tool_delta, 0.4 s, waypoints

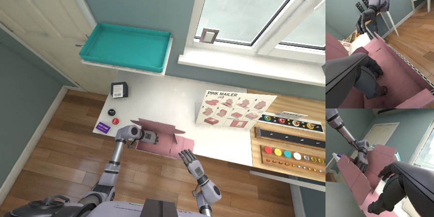R 133 792 -39, -41 72 55, -36 -69 63, 76, tips 15 1 125, 25 92 126, 5 93 125, -15 93 122, -37 92 108. L -88 846 75, -1 100 2, -98 -1 22, 32, tips 15 -23 124, 23 -70 125, 5 -70 125, -13 -71 121, -33 -71 109. Base. Head 7 69. Camera 1644, 0 93 36, 100 0 0

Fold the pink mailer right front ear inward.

R519491497495494497499t500500500i500500500m500500500r500500500l500500499 L501501508498499500503t500500500i501492502m500501500r500499500l500500500
